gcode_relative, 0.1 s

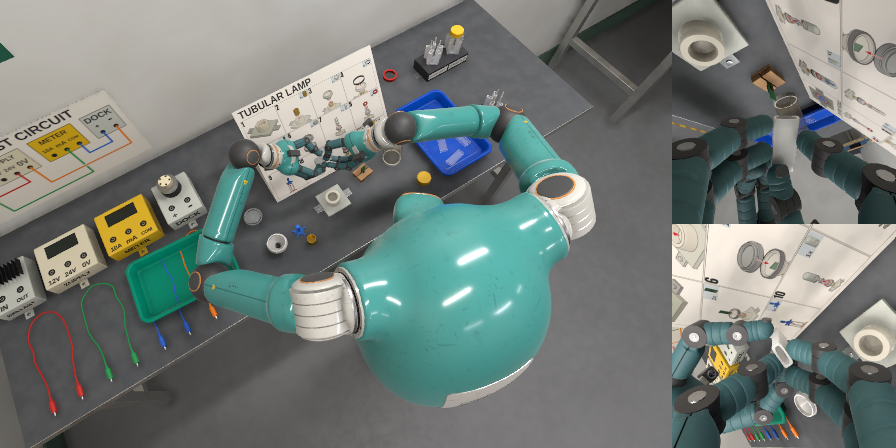R 423 86 174, 36 62 -69, -43 -55 -72, 1, tips 0 -9 145, 12 10 147, -12 8 147. L 442 114 159, 8 -74 -67, 93 -19 33, 17, tips 0 18 146, 12 -16 147, -12 -16 147. Base. Camera -126 239 1074, 38 -10 -92, -36 -93 -5

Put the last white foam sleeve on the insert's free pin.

T1 G91 G1 X0.0 Y0.0 Z0.0 A0.0 B0.0 C0.0 S0.2
T2 G91 G1 X0.0 Y0.0 Z0.0 A0.0 B0.0 C0.0 S18.8
T2 M100 (thumb) 0.0 1.6 0.1
T2 M100 (index) 0.0 -2.2 0.4
T2 M100 (middle) 0.0 -2.1 0.4
